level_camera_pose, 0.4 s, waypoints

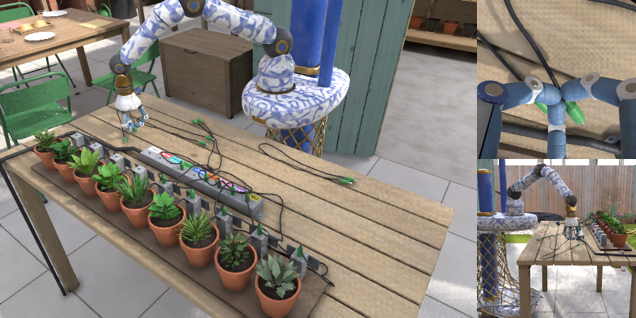R -414 699 1183, 0 100 -1, 74 0 -68, 2, tips 0 -4 133, 11 7 132, -9 5 133. Base. Camera 736, -1 58 81, 100 1 0
R397675546500600499574500432002t500500500i500500500m500500500 B500500500

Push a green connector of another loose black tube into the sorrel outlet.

R396673546500600499574499433001t500503498i497498498m504498497
